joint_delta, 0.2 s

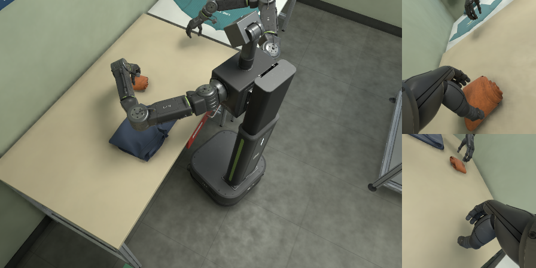R joints 114 49 -121 99 122 -42 -29, 535 -152 916, 0 0 -100, 44 90 0, 38, tips 13 14 104, 18 65 105, 3 64 105, -10 65 102, -24 67 92. L joints 74 70 -70 97 107 -64 -32, 513 294 897, -5 -4 -100, -57 82 0, 67, tips 13 1 104, 17 -79 106, 3 -79 105, -11 -79 102, -23 -79 90. Torso joints 620. Base. Camera -481 847 2158, 35 -39 -86, -69 -72 5

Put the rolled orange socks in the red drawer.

R500500500500500500500499t500500500m500500500r500500500l500500500 L474493496484507518466501t500500500i500500500m500500500r500500500l500498500 B500500500
